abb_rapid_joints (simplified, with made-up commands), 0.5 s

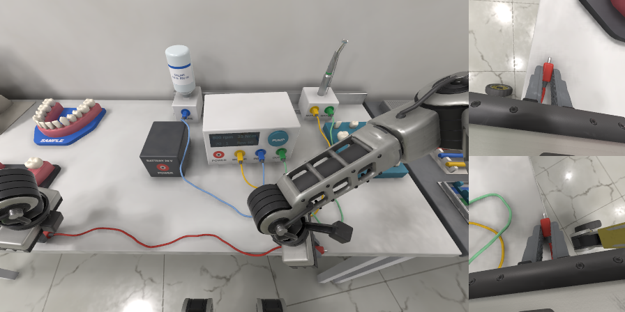R joints 82 19 -123 123 -101 97 26, 238 -175 18, -6 -57 -82, -99 11 0, 14. L joints 92 86 -130 126 -131 80 -38, 269 439 18, 0 42 -91, 100 -1 -1, 14. Torso joints 414. Base. Head 0 50. Camera 117 0 482, 64 0 -77, 0 -100 0
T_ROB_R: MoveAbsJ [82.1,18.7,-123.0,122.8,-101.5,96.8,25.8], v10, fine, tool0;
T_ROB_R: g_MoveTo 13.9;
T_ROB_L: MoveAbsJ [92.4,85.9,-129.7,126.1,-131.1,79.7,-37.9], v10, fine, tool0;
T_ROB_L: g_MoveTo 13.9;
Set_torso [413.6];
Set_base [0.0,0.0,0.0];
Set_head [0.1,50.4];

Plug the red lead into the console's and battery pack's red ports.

T_ROB_R: MoveAbsJ [86.9,17.6,-120.5,128.2,-99.6,100.1,21.9], v80, fine, tool0;
T_ROB_R: g_MoveTo 0.2;
T_ROB_L: MoveAbsJ [95.2,90.1,-125.8,131.4,-130.6,84.1,-47.0], v80, fine, tool0;
T_ROB_L: g_MoveTo 0.0;
